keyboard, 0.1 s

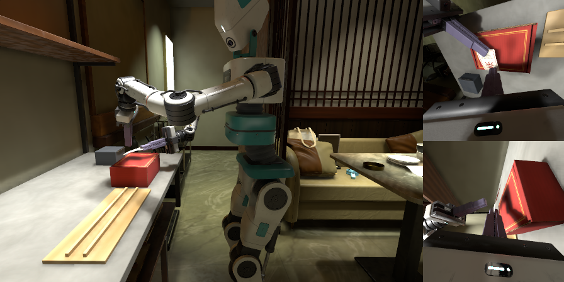R -298 243 995, -70 12 -70, 17 99 0, 0. L -352 212 963, -17 91 37, 0 38 -93, 0. Base. Camera 373, 0 21 98, 100 -1 0

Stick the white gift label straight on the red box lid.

R> d4 s6 z5
